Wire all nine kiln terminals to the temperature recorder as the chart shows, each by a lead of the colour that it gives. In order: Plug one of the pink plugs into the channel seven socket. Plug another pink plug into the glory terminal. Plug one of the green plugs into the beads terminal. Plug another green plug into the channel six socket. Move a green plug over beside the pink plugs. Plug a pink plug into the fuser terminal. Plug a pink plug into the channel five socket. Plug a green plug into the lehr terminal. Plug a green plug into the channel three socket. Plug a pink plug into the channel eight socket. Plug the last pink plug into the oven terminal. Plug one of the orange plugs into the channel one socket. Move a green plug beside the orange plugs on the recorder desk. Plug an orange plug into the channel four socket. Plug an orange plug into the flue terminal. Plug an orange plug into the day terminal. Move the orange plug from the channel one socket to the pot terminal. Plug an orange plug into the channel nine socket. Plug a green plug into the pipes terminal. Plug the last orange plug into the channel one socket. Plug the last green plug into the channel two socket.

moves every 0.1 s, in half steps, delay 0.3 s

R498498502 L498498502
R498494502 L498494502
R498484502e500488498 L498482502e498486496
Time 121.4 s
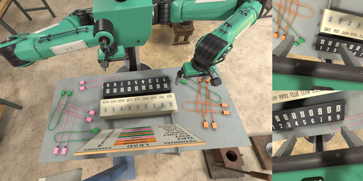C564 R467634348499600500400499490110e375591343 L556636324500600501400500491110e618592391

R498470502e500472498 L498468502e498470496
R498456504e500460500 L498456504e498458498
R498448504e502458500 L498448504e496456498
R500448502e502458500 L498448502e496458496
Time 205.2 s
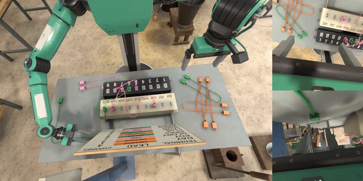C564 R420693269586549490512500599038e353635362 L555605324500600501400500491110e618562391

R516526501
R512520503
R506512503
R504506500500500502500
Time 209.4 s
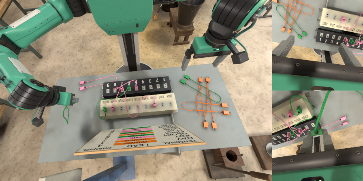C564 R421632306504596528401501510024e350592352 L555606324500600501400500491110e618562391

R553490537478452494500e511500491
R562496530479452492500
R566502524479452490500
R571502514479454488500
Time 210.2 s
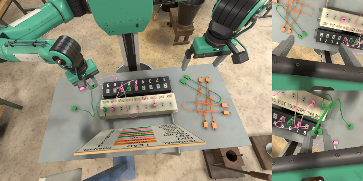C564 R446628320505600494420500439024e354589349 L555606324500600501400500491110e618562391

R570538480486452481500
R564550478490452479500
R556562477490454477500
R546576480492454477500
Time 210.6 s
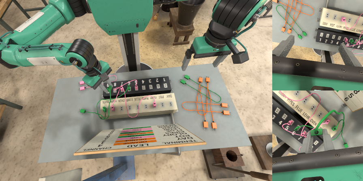C564 R463633317521597488449500414024e360594345 L555606324500600501400500491110e618562391

R535584485494454477500
R525592492496458480500e501564512
R514592497498466482500
R508582499499478488500
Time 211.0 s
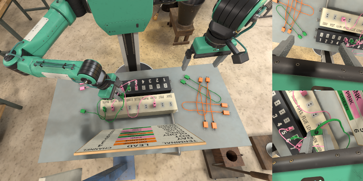C564 R474646313538592492478501402024e364607344 L555606324500600501400500491110e618562391

R502564500501490494500
R498536502500496498500
hold
hold
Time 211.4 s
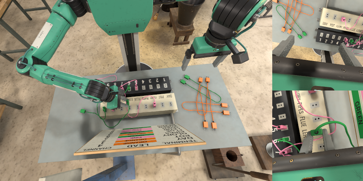C564 R479667311551586503506500400024e364620346 L555606324500600501400500491110e618562391

hold
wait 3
R498498500
hold
hold
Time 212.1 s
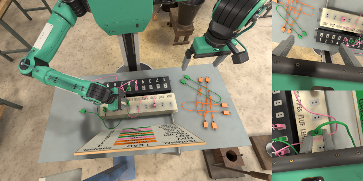C564 R479670311552585504507500400024e364622347 L555606324500600501400500491110e618562391

hold
hold
hold
R502522502500498500500
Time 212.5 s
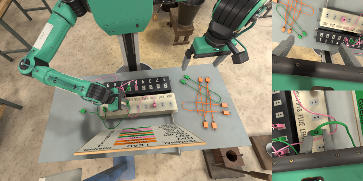C564 R479670311552585504507500400024e364622347 L555606324500600501400500491110e618562391

R504544502500496502500
R504536502
R502514502
R498506502
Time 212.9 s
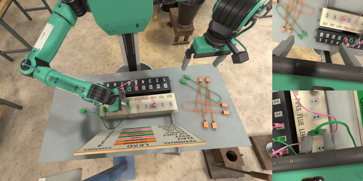C564 R479672311552586504507500400024e365623347 L555606324500600501400500491110e618562391

R498506504
R498510502
R498514502
R500516502
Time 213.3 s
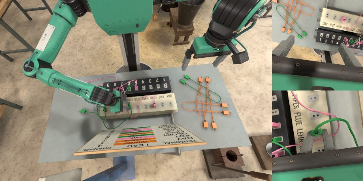C564 R479678311551586504508500400024e366626347 L555606324500600501400500491110e618562391

R498520502
R498524502e504506500
R498526504
R500524504500500502500
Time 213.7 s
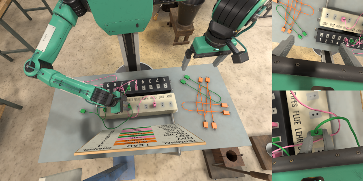C564 R479681311551586504508500400024e366627348 L555605324500600501400500491110e618562391

R498516504
R498508504
R498498504
R500496504
hold
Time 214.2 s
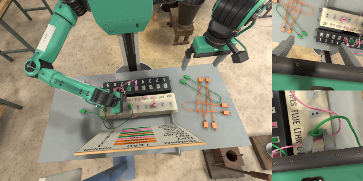C564 R479682311552585504508499400024e366628348 L555606324500600501400500491110e618562391

hold
hold
R498496504500500500514
hold
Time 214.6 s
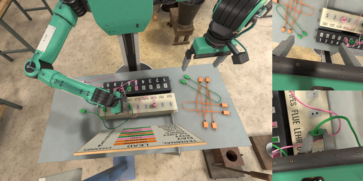C564 R479682311551586504508500400024e366627348 L555606323500600501400500491110e618562391

hold
R500498500
R498494500
R488474501
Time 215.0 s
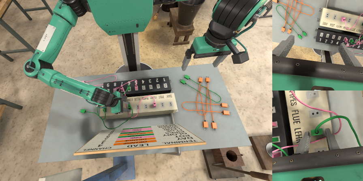C564 R479682311551586504508500400038e366627348 L555606324500600501400500491110e618562391

R474450500500502504500
R454426498499506516500
R438414496500512526500e479430490
R420420497501516534500e479424492
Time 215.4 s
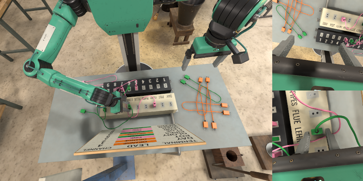C564 R478680311551586504508500400038e365626348 L556606324500600501400500491110e618562391

R404436497500518540504e478430498
R392456498502518544500e484442501
R386476498506518547500e486454503
R386490500508520547500e486460505
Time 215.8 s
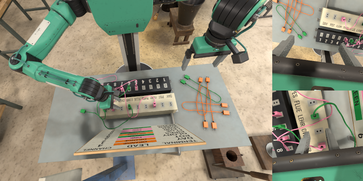C564 R465663310535594500500500400038e360612347 L555606324500600501400500491110e618562391

R386498500508520547500
R388506500508520547500
R389514502510520547500
R395530505514520545500e504494496
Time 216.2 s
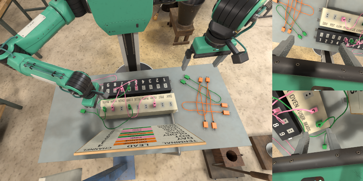C564 R441657309502600500485500401042e355601349 L555606324500600501400500491110e618562391

R403548505516520544500e513480489
R421572509516520544500e532478477 Le498502496
R439586511514518541500e549488466
R453592512513514535500e553514467
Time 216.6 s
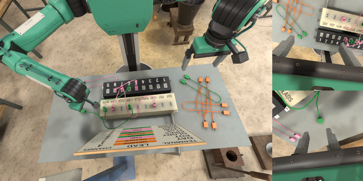C564 R417660309469594510471500404042e353598350 L555606324500600501400500491110e618562391

R467590513512512527500e544540476
R477576514507508515500e532544485
R483558511503504506500
R491530505
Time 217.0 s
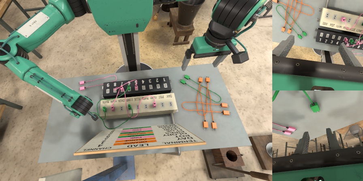C564 R402679311445579526458500409042e361597344 L555606324500600501400500491110e618562391

R498510504
R502500502
hold
hold
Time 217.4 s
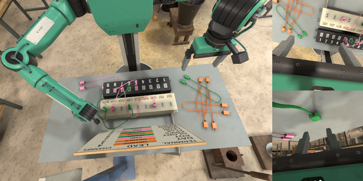C564 R398692312440574532454501411042e365604342 L555606324500600501400500491110e618562391

hold
R493514505500498502500
R489532507500496502500
R489540507500496502500
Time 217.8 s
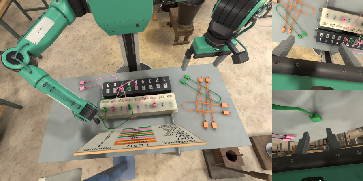C564 R399692312440574531454500411042e365604342 L555606324500600501400500491110e618563391

R489538507
R491530505
R493522505
R496514504
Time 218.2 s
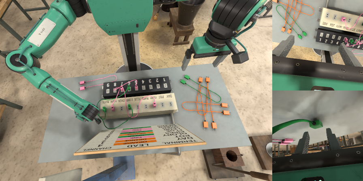C564 R397699313438573530456500410042e366607342 L555606324500600501400500491110e618563391

R498506502
R500502502
hold
hold
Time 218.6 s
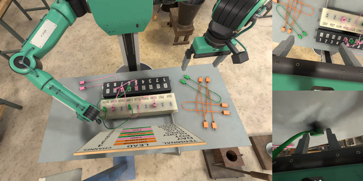C564 R396704314438573530456500410042e367610343 L555606324500600501400500491110e618563391

R500498502500500500460
R498498502500500500460
R498498502500500500462
hold
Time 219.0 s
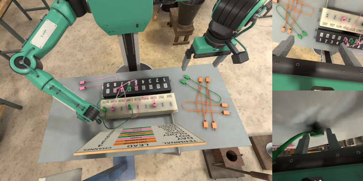C564 R396704314438573530456500410042e367611343 L555606324500600501400500491110e618563391

hold
hold
hold
hold
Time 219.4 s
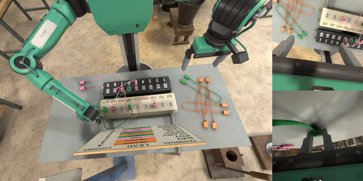C564 R396704314438573530456500410024e367611343 L555606324500600501400500491110e618563391

hold
hold
R502470502
R504438502498500498500e484462503
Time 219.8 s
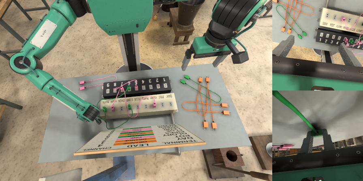C564 R396704314438573530456500410024e367611343 L555606324500600501400500491110e618563391

R512410503497496492500e475446506
R519394508495494488500e467438513
R531386511493494483500e469440515
R545386514492492481500e470446515
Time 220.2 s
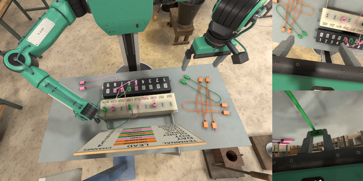C564 R396695314439574529457499410024e364607343 L555606324500600501400500491110e618563391

R559392517492492479500e485450511
R572400523492490475500
R586410528490490473500
R594420531490490473500
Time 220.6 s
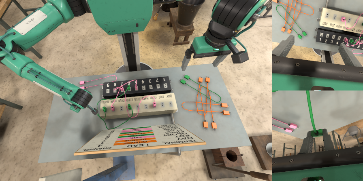C564 R405670316448583520462499407024e357593347 L555606324500600501400500491110e618562391

R603430533493488471500e525472486
R611438534493488471500
R615446537493488469500
R617454539493488467500
